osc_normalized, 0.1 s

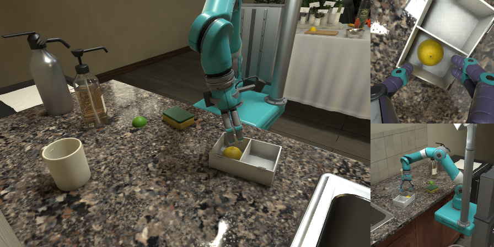R 412 224 83, -13 21 -97, 74 67 4, 48, tips 0 -32 122, 10 30 123, -10 31 123. Camera 829 437 389, -65 -56 -52, -64 77 -4

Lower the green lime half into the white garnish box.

[0.001, -0.028, 0.004, -0.007, -0.001, 0.000, -0.10, 0.000, -0.027, 0.000, 0.000, 0.026, 0.000, 0.000, 0.027, 0.000]
